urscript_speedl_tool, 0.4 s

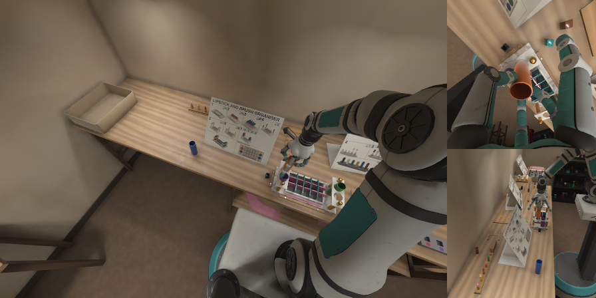R 328 675 387, -1 100 -1, 93 1 -37, 34, tips 0 -26 146, 89 -29 145, 14 20 146, -14 20 147, -99 -32 140. Base. Camera 1676, 0 83 55, 100 0 0

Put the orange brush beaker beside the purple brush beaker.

speedl(in_tool([0.000, 0.002, 0.087, 0.00, 0.00, 0.00]), a=5)
rq_move(224)
set_thumb([0.000, 0.000, 0.000])
set_index([0.000, 0.000, 0.000])
set_middle([0.000, 0.000, 0.000])
set_ring([0.000, 0.000, 0.000])
set_little([0.000, 0.000, 0.000])
set_base([0.000, 0.000, 0.000])
